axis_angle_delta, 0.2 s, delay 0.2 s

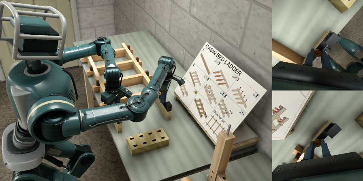R 576 -25 78, 0 0 -100, -62 -79 0, 22. L 323 -24 77, 1 0 -100, -92 -40 -1, 24. Base. Camera 66 -1011 964, 28 75 -60, 94 -35 0

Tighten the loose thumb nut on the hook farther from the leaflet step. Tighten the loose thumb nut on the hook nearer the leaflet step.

right position: 0.0 0.0 0.0; rotation: 0.32 -0.86 -0.40 0.1; gripper: 0.0
left position: 0.2 0.1 0.0; rotation: 0.07 0.99 -0.07 0.5; gripper: 0.0
base: 0.0 0.0 0.0
